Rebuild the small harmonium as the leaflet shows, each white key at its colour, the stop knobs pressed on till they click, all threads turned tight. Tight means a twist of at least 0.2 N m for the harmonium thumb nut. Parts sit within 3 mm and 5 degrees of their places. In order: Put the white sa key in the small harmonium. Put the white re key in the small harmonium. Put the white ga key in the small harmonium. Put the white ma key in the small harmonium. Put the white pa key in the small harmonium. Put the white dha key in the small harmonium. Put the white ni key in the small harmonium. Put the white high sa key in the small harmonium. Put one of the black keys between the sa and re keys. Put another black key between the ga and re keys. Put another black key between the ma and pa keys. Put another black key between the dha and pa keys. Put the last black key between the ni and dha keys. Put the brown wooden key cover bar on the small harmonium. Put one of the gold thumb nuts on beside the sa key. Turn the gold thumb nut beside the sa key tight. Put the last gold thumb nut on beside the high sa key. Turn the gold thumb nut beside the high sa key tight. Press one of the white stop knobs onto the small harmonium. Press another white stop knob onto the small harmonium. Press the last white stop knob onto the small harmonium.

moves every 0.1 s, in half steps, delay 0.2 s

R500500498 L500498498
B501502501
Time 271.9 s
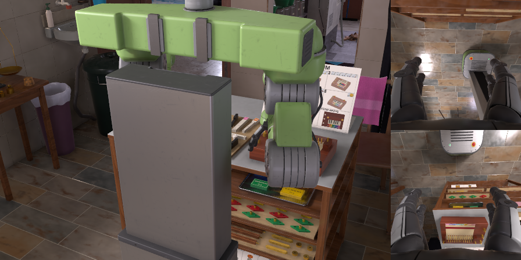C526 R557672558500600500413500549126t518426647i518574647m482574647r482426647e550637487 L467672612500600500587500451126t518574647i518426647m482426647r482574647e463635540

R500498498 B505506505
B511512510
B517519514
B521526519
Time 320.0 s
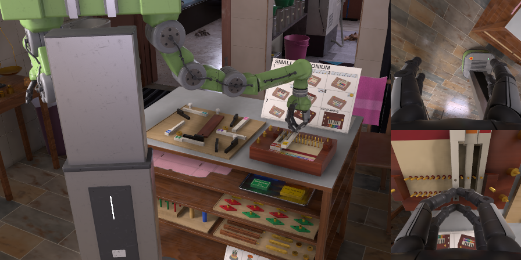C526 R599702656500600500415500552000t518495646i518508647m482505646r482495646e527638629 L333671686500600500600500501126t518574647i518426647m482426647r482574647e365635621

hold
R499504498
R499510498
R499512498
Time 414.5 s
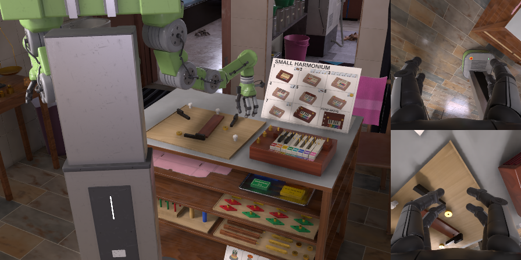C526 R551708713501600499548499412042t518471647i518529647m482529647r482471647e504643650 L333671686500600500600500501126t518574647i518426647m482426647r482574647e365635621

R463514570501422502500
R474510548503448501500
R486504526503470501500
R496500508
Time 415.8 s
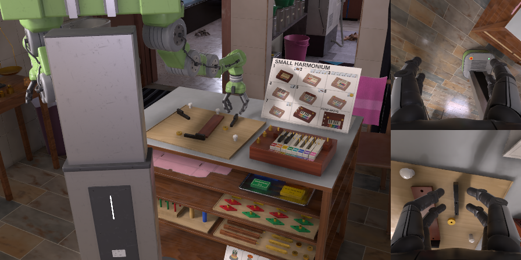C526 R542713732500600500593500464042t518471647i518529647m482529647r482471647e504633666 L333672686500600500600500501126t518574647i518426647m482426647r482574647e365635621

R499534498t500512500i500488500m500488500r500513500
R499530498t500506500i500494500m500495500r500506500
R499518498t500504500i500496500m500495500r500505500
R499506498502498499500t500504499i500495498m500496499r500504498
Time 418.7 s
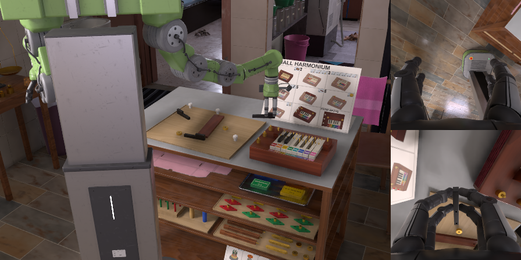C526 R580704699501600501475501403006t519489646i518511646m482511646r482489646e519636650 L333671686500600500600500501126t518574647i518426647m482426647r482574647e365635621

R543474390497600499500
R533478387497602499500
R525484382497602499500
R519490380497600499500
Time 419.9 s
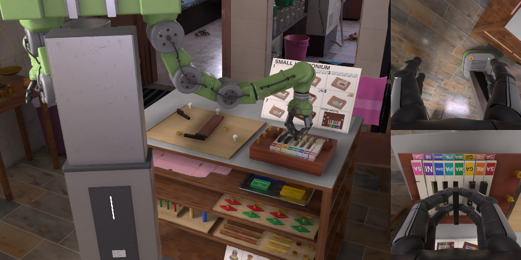C526 R596699638498600498414500551006t519489646i518511646m482511646r482489646e522646621 L333671686500600500600500501126t518574647i518426647m482426647r482574647e365635621

hold
R499498498
hold
hold
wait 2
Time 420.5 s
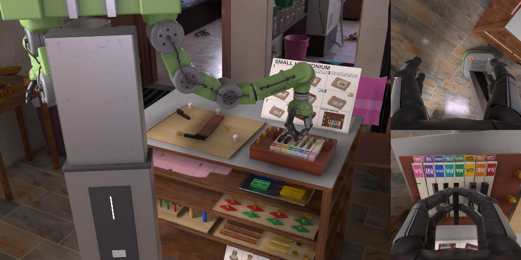C526 R596700638498600497415500552006t519489646i518511646m482511646r482489646e522646621 L333671686500600500600500501126t518574647i518426647m482426647r482574647e365635621

R498498497
R497500495503500501500
R495504496
R495506496
R498512497
R499518498
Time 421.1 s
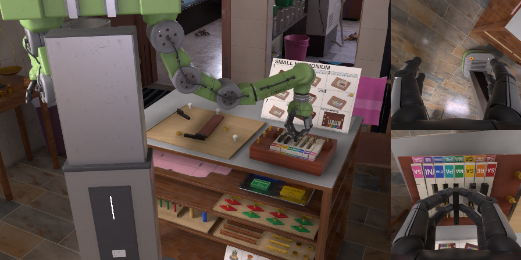C526 R595700637498600498415499552006t519489646i518511646m482511646r482489646e522646620 L333671686500600500600500501126t518574647i518426647m482426647r482574647e365635621

R497520499
R497518499
R497514499
R499508498
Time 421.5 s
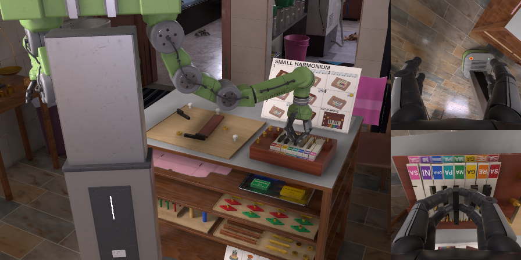C526 R595704637498600498415499552006t519489646i518511646m482511646r482489646e522647620 L333671686500600500600500501126t518574647i518426647m482426647r482574647e365635621

hold
hold
hold
Rt500506497i500490496m500490496r500510496
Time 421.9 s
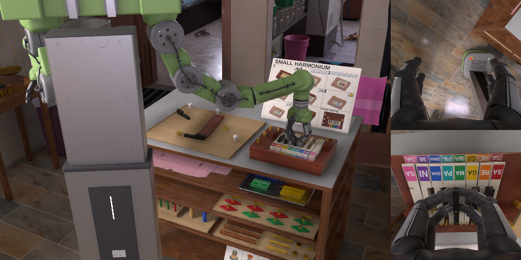C526 R595706637498600498415499552006t519489646i518511646m482511646r482489646e522648620 L333671686500600500600500501126t518574647i518426647m482426647r482574647e365635621

Rt500499500i500499500m500499500r500501500
Ri500501500m500501500r500499500
Rt500499500i500502500m500501500r500499500
Rt500498500i500502500m500502500r500498500
Rt500497500i500502500m500502500r500497500
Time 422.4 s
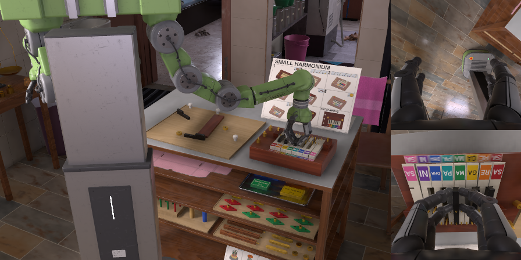C526 R595706637498600498415500552009t519487647i518512647m482512647r482488647e522648620 L333671686500600500600500501126t518574647i518426647m482426647r482574647e365635621

Rt500494500i500506500m500507500r500492500
Rm500508500r500491500
Rm500508500r500491500
hold
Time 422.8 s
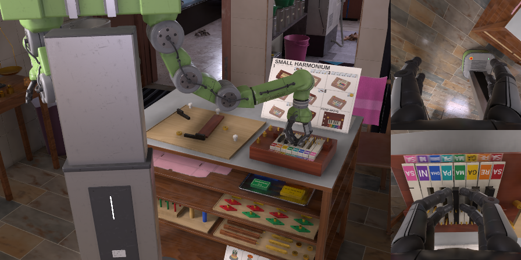C526 R595706637498600498415500552014t519485647i518515647m482514647r482486647e522648620 L333671686500600500600500501126t518574647i518426647m482426647r482574647e365635621

R498494497m500503500
R496486498m500501500r500501500
R497480499m500499500r500503500
R497478499m500498500
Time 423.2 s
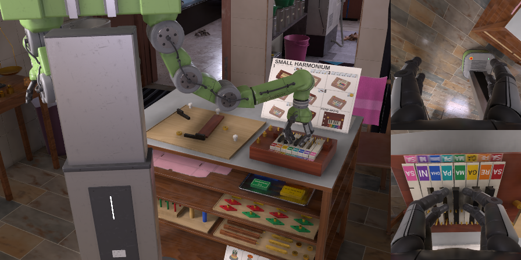C526 R595706637498600498415499552023t519481647i518520647m482522646r482476647e522648620 L333671686500600500600500501126t518574647i518426647m482426647r482574647e365635621

R499484498m500498500
Rr500501500
Rm500499500r500501500
hold
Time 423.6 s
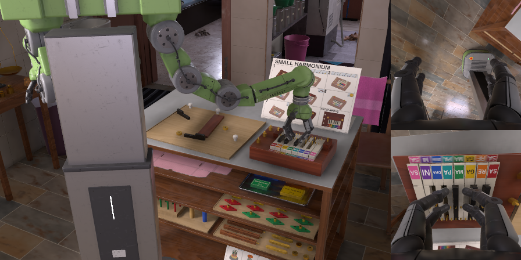C526 R595703637498600498414500552023t519481647i518520647m482521646r482479646e521647620 L333671686500600500600500501126t518574647i518426647m482426647r482574647e365635621

hold
R498490497
R497482499
R491478508500496500500
R481476522500492500500
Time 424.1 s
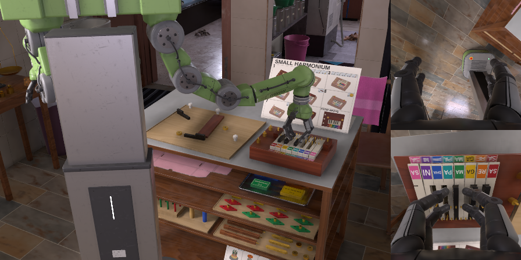C526 R595702637498600498415500552023t519481647i518520647m482520646r482480646e522647620 L333671686500600500600500501126t518574647i518426647m482426647r482574647e365635621

R462476547500486500500
R444480571500480500500
R430486590500474500500
R423490601501470502500
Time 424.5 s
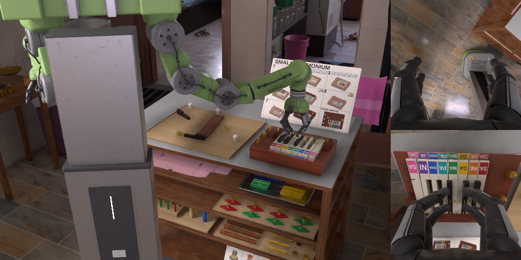C526 R591697643499600498412500547023t519481647i518520647m482520646r482480646e519647622 L334671686500600500600500501126t518574647i518426647m482426647r482574647e365635621

R423498604501470502500
R423502601501470502500
R423506601501470502500
R423510601500470500500
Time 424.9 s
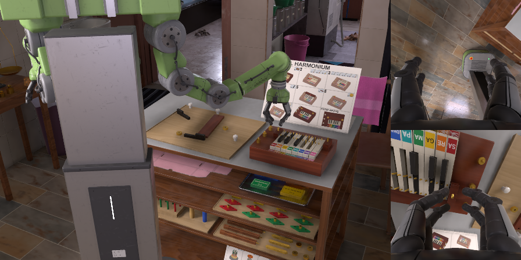C526 R576696664499600497404500528023t519481647i518520647m482520646r482480646e510649629 L333672686500600500600500501126t518574647i518426647m482426647r482574647e365635621

R421512602500470500500
R421512602501470502500
R421514602501470502500
R425514600503470501500
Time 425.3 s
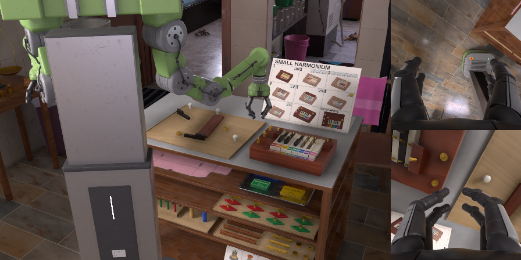C526 R560698686500600496400500506023t519481647i518520647m482520646r482480646e504650638 L333671686500600500600500501126t518574647i518426647m482426647r482574647e365635621

R429512592503474501500
R439510579503478501500
R459506554503484501500
R477502530503490501500
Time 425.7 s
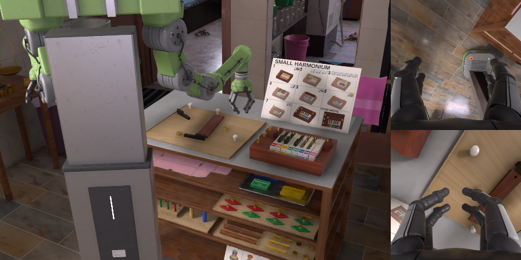C526 R544701708500600496401500484023t519481647i518520647m482520646r482480646e500648648 L333672686500600500600500501126t518574647i518426647m482426647r482574647e365635621

R489500509
hold
R501498497
hold
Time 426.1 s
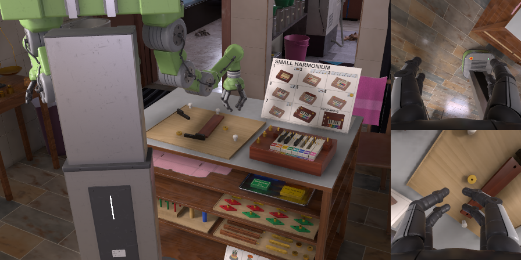C526 R538702716500600497403500476023t519481647i518520647m482520646r482480646e498647652 L333672686500600500600500501126t518574647i518426647m482426647r482574647e365635621

hold
hold
hold
R502498499
hold
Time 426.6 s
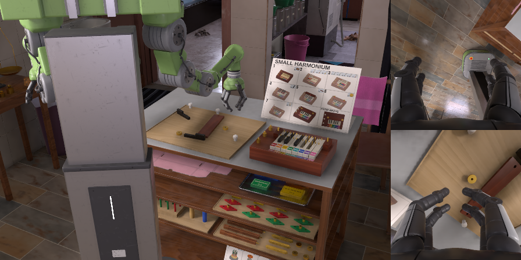C526 R538702716500600497403500476023t519481647i518520647m482520646r482480646e498647652 L333672686500600500600500501126t518574647i518426647m482426647r482574647e365635621

hold
hold
B501496505
B504485517
B508471532
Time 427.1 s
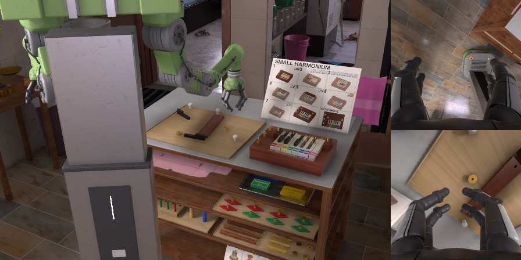C526 R539702716500600497403500476023t519481647i518520647m482520646r482480646e498647653 L333671686500600500600500501126t518574647i518426647m482426647r482574647e365635621

B510463542
B510463542
B507471532
B504485516
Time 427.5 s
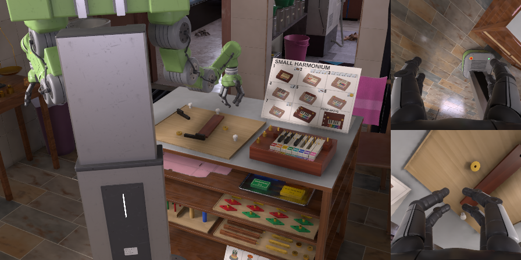C526 R537701726501600498405500470023t519481647i518520647m482520646r482480646e503647662 L334672682501600500600499508126t518574647i518426647m482426647r482574647e373635619

hold
hold
R488490494
hold
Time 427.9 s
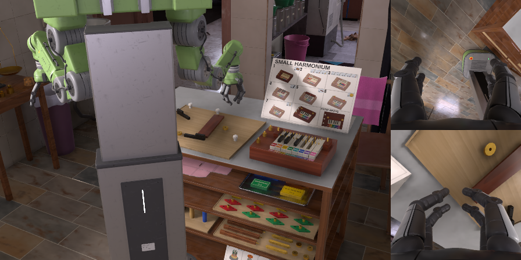C526 R538704738500600497407499463023t519481647i518520647m482520646r482480646e506647668 L340671679499600500599501515126t518574647i518426647m482426647r482574647e379635618

hold
hold
hold
hold
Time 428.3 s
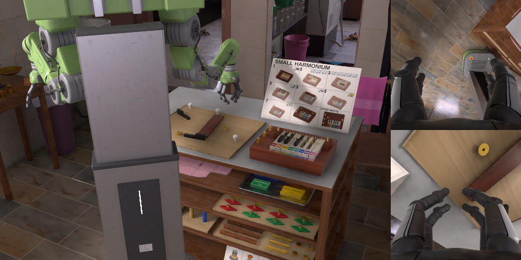C526 R536702737501600497407500463023t519481647i518520647m482520646r482480646e506647668 L337672678500600500599500516126t518574647i518426647m482426647r482574647e378635618

hold
R490496498500490500500t500497500i500502500m500502500r500498500
R483502501500476500500t500492500i500508500m500507500r500492500
R468506506500452500500t500490500i500509500m500509500r500491500
